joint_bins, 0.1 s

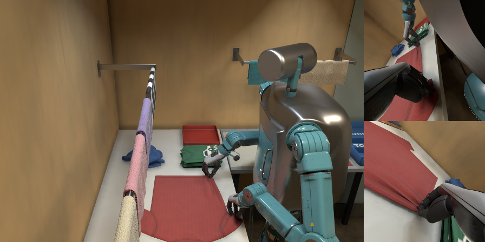R joints -17 24 -20 134 -7 -71 33, 318 -198 22, 0 0 -100, 100 0 0, 0, tips 14 44 123, 22 52 124, 5 55 124. L joints 0 41 -48 135 21 -62 0, 236 87 21, -1 1 -100, -50 87 1, 0, tips 12 -44 122, 23 -54 125, 4 -55 125. Torso joints 329. Base. Camera 478 1131 986, -1 -89 -45, -100 1 0

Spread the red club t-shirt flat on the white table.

128 128 128 129 129 126 128 0 128 128 128 128 128 128 128 128 128 128 128 128 129 128 127 128 0 128 128 128 128 128 128 128 128 128 128 128 128 128
